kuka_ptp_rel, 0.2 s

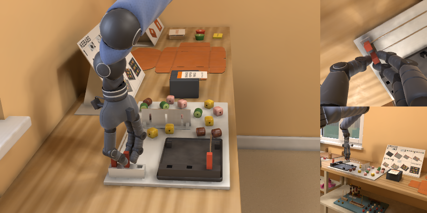R joints 108 -19 -118 77 -66 26 -71, 675 328 74, -3 -11 -99, -24 -96 11, 4, tips 0 -14 176, 15 16 178, -15 8 178. Torso joints 713. Base. Camera 147 1182 651, 41 -82 -40, -90 -43 -4

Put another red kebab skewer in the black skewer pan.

PTP_REL {A1 0.04, A2 0.01, A3 0.02, A4 -0.01, A5 -0.03, A6 0.05, A7 -0.03}
GRIP(0.0)
SET_thumb({thumb_x 0.0, thumb_y 4.4, thumb_z -1.7})
SET_index({index_x 0.0, index_y -4.2, index_z -1.6})
SET_middle({middle_x 0.0, middle_y -3.6, middle_z -1.7})
